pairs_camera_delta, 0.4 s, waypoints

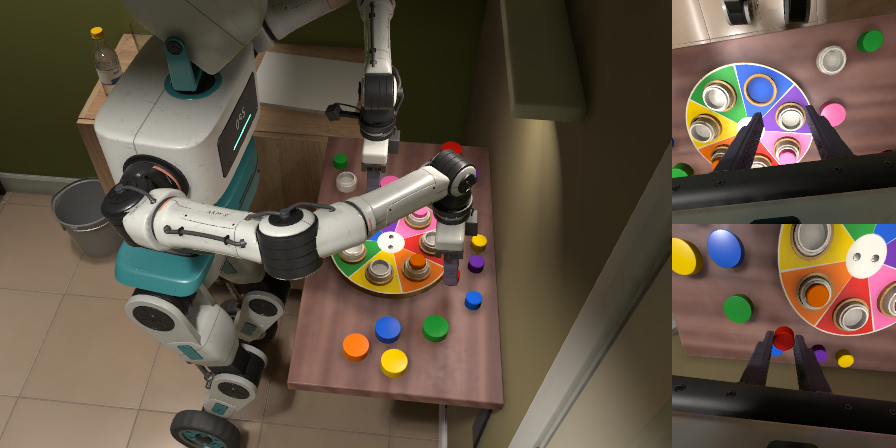R 219 88 1239, 13 66 74, 18 -75 64, 31. L 79 -70 1364, 1 64 77, 10 -76 64, 63. Base. Camera 1094, 0 -64 -77

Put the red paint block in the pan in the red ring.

R: position x=-15 y=-72 z=+53 rotation rx=+0.2 ry=-2.0 rz=-1.9 grip=-8 | L: position x=-43 y=-47 z=+67 rotation rx=+0.4 ry=-0.5 rz=+0.3
